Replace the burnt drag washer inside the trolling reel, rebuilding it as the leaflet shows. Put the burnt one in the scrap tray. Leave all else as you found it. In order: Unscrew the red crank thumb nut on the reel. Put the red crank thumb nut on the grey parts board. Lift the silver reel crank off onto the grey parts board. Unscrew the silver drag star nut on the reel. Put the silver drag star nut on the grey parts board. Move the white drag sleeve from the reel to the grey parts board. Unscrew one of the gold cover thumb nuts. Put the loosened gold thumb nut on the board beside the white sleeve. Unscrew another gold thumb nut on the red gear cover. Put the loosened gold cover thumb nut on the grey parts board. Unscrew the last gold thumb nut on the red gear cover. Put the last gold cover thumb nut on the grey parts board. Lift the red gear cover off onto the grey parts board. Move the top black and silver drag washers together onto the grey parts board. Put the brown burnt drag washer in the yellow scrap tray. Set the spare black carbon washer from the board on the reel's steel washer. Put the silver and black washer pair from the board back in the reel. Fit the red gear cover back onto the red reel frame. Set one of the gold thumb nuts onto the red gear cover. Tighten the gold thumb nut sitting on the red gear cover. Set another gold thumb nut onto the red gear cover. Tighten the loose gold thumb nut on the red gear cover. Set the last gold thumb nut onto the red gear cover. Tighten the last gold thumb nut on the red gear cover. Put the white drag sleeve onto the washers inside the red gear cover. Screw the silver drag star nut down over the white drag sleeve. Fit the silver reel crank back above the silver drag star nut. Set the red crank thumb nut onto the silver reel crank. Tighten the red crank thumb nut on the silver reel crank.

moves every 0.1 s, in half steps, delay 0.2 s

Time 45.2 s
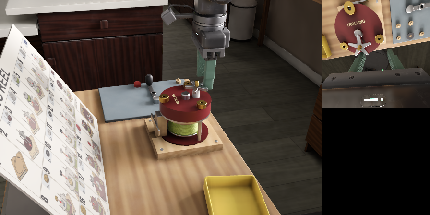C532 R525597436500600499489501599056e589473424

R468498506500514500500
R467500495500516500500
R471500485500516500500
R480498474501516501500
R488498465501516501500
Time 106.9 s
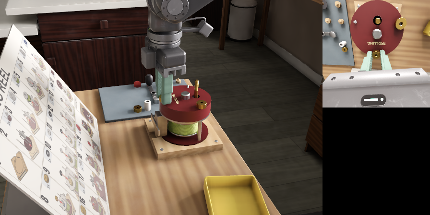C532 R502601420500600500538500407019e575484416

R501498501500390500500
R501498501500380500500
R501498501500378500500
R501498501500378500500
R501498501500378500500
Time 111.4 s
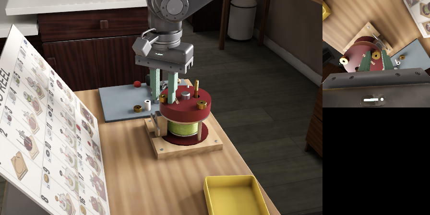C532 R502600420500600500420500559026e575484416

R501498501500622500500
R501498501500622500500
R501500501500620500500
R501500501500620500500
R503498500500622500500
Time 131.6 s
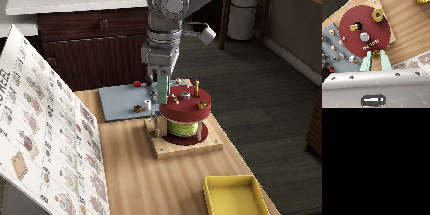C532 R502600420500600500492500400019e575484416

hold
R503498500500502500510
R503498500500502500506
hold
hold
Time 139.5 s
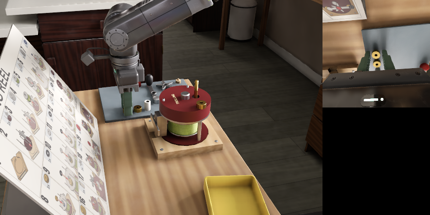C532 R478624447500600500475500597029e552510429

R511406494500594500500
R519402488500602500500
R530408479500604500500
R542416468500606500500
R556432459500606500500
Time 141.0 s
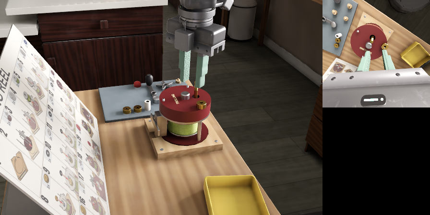C532 R519589416500600501569501428029e590473416

R507516495
R503502500499504501500
hold
hold
R501510501
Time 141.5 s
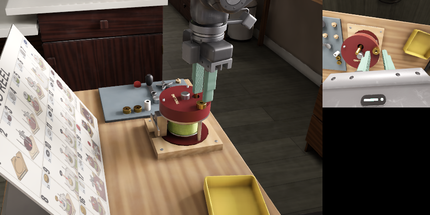C532 R522594414500600500545500411029e591473414

R500522500
R500528500
R503524500
R504514501
R503506500
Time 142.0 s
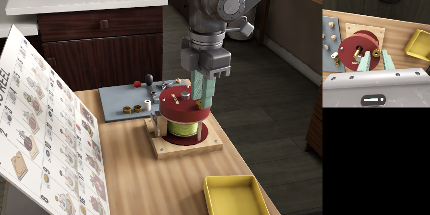C532 R522600414500600500545500411029e587475413

R501502501
hold
hold
hold
R503498500500500500471
hold
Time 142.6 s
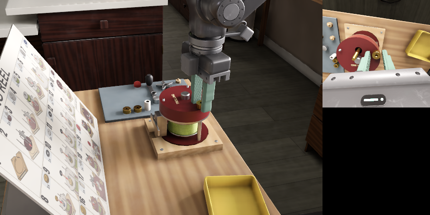C532 R522601414500600500545500411029e587475413

hold
hold
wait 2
R501498501500474500500
R501498501500426500500
R501498501500392500500
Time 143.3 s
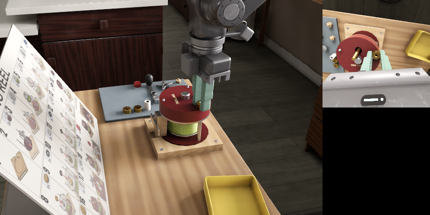C532 R522601414500600500547500412019e587475413

R503498503500380500500
R501498501500378500500
R501498501500378500500
R501498501500378500500
R501498501500378500500
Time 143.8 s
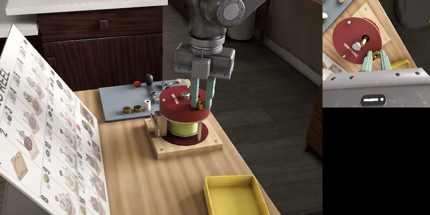C532 R522601414500600500600500492018e587475413

R501498501500378500500
R501498501500378500500
R501498501500380500500
R501498501500380500500
R501498501500378500500
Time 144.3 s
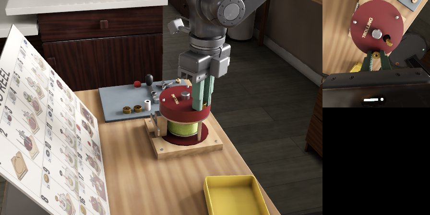C532 R522601414500600500550500586018e587475413

R501498501500378500500
R501498501500378500500
R500498500500378500500
R500498500500378500500
R501498501500378500500
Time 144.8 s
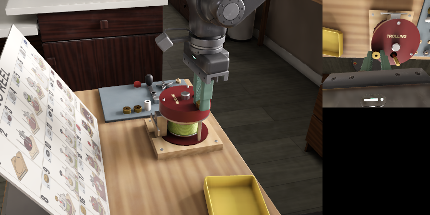C532 R522601414500600500444500583018e587475413

R501498501500378500500
R501498501500378500500
R503498500500378500500
R503498500500378500500
R503498500500378500500
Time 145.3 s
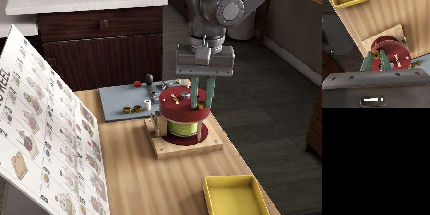C532 R522601414500600500401500485018e587475413

R504498501500380500500
R504498501500380500500
R504498501500378500500
R504498501500404500500
R503498503500452500500
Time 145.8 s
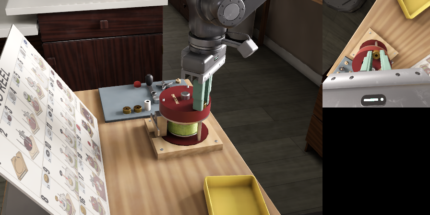C532 R522601414500600500470500405018e587475413

hold
hold
R504498501500500500510
R504498501499500499508
hold
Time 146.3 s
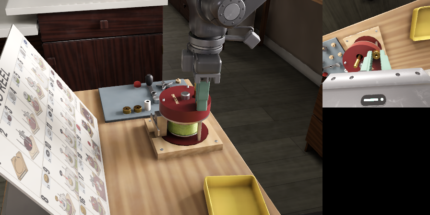C532 R522601414500600500503500400018e587475413

R503498503500502500500
hold
hold
R501500499500508500500
R503498500500550500500
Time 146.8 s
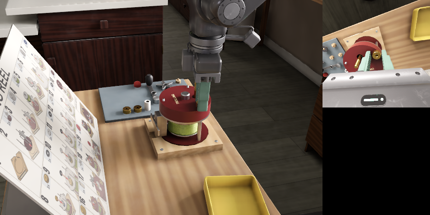C532 R522600414500600500502500400026e587475413

R503498500500596500500
R501498501500618500500
R501498501500620500500
R501498501500620500500
R503498500500622500500
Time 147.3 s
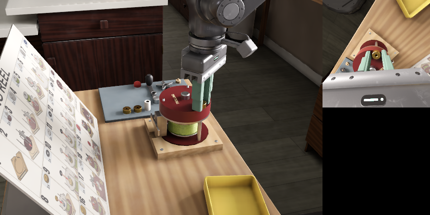C532 R522601414500600500430500429026e587475413

R503500500500622500500
R503500500500622500500
R501498501500622500500
R501498501500622500500
R503498503500622500500
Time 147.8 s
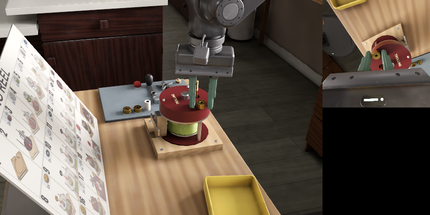C532 R522601414500600500406500533026e587475413

R504498501500622500500
R503498500500620500500
R503498500500620500500
R501498501500622500500
R501498501500622500500
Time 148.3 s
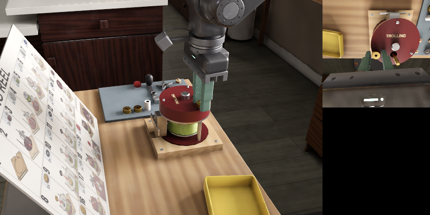C532 R522601414500600500488500599026e587475413

R501498501500622500500
R503500500500622500500
R503500500500622500500
R503498500500620500500
R501498501500620500500
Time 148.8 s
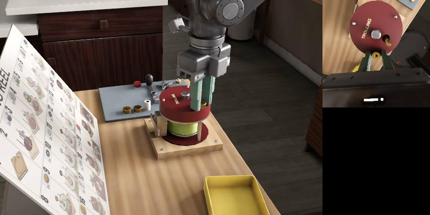C532 R522601414500600500585500553026e587475413

R501498501501622501500
R501498501501622501500
R503498500500622500500
R503498500499622501500
R501498501499614501500
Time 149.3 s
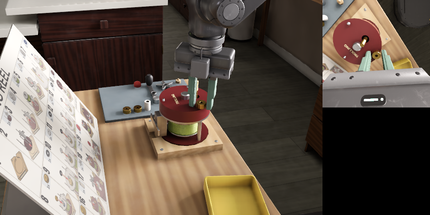C532 R522601414500600500585500447026e587475413

R503498503500572500500
hold
hold
hold
R503498500500500500474
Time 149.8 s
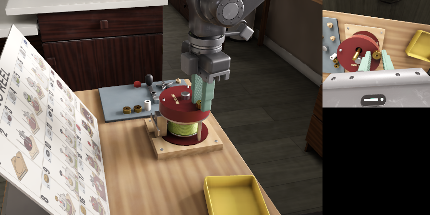C532 R522601414500600500545500411026e587475413

hold
hold
hold
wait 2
R501498501500474500500
R501498501500426500500
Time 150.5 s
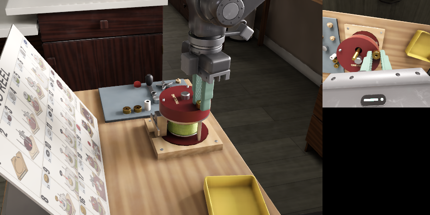C532 R522600414500600500545500411020e587475413

R501498501499390501500
R501498501499380501500
R501498501500380500500
R501498501500378500500
R503498500500378500500
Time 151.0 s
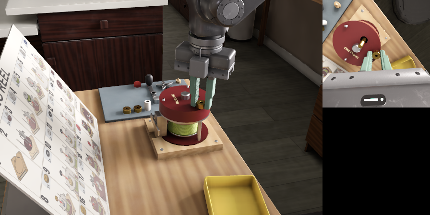C532 R522600414500600500598500480020e587475413

R503498500500378500500
R503498500500378500500
R503498500500378500500
R501498501500378500500
R501498501500378500500
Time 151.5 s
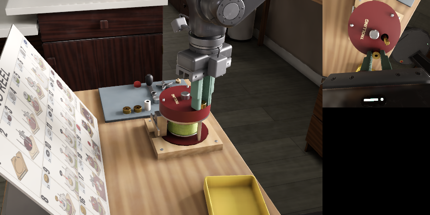C532 R522600414500600500560500580020e587475413

R501498501500378500500
R503498500500378500500
R503498500500378500500
R501498501500380500500
R501498501500380500500
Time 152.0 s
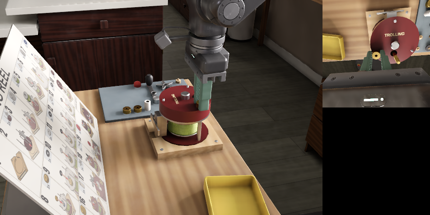C532 R522600414500600500453500588020e587475413

R501498501500378500500
R501498501500378500500
R501498501500378500500
R501498501500378500500
R501498501500378500500
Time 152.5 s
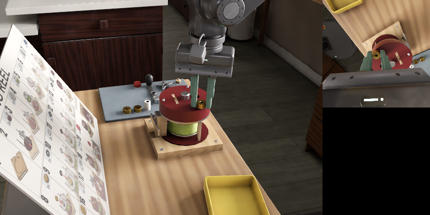C532 R522600414500600500400500508020e587475413

R501498501500378500500
R501498501500378500500
R501498501500378500500
R501498501500378500500
R501498501500406500500
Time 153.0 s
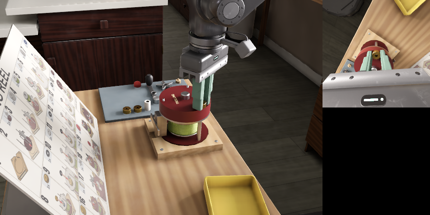C532 R522600414500600500450500413020e587475413

R501500501500454500500
hold
R501500501500498500500
hold
hold
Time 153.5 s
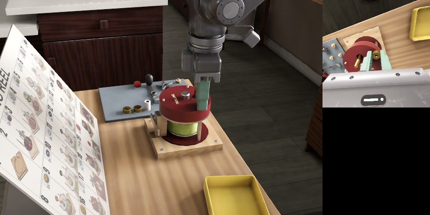C532 R522600414500600500502500400020e587475413

R501500501500500500510
R501500501500500500506
hold
hold
R503498500500528500500
R503498500500576500500
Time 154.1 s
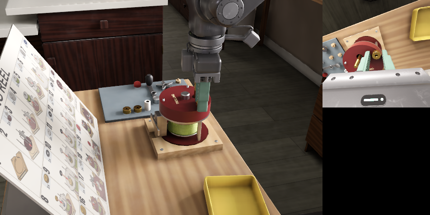C532 R522601414500600500502500400026e587475413

R503498500501608501500
R501498501501620501500
R501498501500622500500
R501498501500622500500
R503498500500622500500
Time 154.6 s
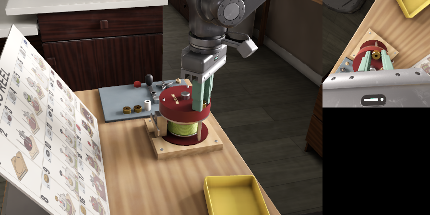C532 R522600414500600500429500429026e587475413

R503498500500622500500
R504498501500620500500
R503498503500620500500
R501498501500622500500
R501498501500622500500
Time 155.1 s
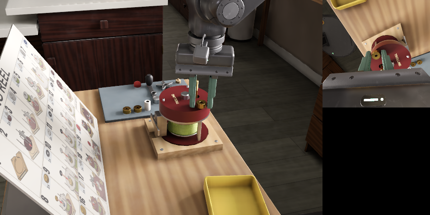C532 R522600414500600500405500532026e587475413

R503500500500622500500
R503500500500622500500
R503498500500622500500
R501498501500622500500
R501498501500622500500
